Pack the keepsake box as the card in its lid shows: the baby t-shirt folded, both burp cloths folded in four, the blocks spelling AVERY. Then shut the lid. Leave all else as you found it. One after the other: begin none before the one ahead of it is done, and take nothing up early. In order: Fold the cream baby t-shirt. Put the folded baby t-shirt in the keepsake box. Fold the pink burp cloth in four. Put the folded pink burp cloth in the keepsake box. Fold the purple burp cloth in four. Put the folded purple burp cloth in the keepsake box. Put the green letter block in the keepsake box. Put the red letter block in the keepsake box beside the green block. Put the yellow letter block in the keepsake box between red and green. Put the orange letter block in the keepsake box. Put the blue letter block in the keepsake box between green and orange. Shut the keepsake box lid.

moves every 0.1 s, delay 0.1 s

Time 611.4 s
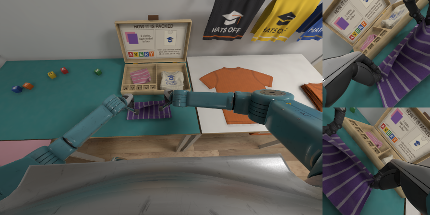C561 R510654346500600500474500597000t515541626i522551626m505552627e581579297 L457654338500600499498499400000t515457622i520444625m504446623e411600256 E497561

hold
R501501500502500500500t502518493i498489495m500494496 L500500499503499500500t501493497i500508497m500500501
R501502499505500501500t501512496i498493497m500496497 L500501498506499500500t501500500i500502499m500498501
R501502497507501502500t500500499i499504500m499503499 L500501495508500500500t500512502i500493500m500491502
R500502496508500502500t501492498i500513501m500510499 L500500494509500500500t500516503i500489501m500489502
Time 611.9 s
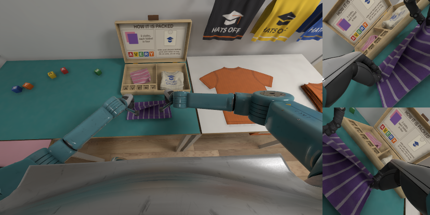C561 R511654346499600503474497597000t514540626i522550626m505551626e581580296 L457654338500600503499503400000t515457622i521445625m504445624e411601254 E497561

R500501498507500501500t502488498i500518499m500516499 L500500495507500500500t500515502m500491501
R500500499503500501500t502487498i500518498m500513500 Lt500508501
Rt500493500i500508499m500506501
Rt500499500i500500501
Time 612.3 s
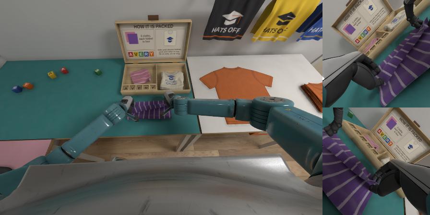C561 R511654345497599512475487596020t515530624i521565625m504565625e583582293 L457654336500599513499513401023t515472624i521434626m504435625e410602249 E497561

Ri500496501m500498500
Ri500497500 Lt500499500
hold
Rt500499501i500499500 Li500501500m500501500
